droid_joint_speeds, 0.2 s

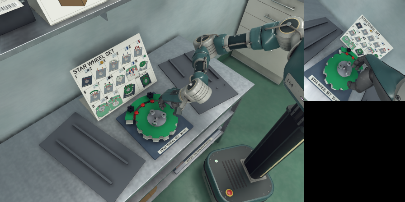R joints 51 36 -64 112 25 -115 103, 514 -141 971, -1 0 -100, 65 -76 -1, 43, tips 15 18 125, 24 76 126, 6 76 126, -10 40 66, -22 39 59. Torso joints 781. Base. Camera 719 400 1812, -14 -58 -80, -98 22 1

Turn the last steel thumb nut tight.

done
